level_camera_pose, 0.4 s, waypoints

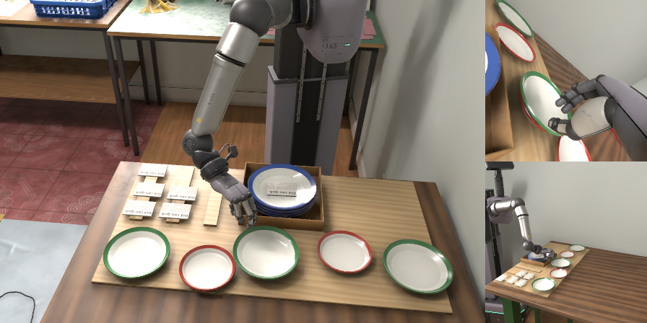R 11 718 693, 23 93 -30, 59 -38 -72, 16, tips 13 25 104, 20 54 105, 5 54 106, -8 34 55. Base. Camera 796, 0 62 78, 100 -1 0
R503680423523593470559462428016t500500500i500500500m500500500r500500500 B500500500

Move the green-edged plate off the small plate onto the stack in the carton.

R504688423524592470558462428016r499500500
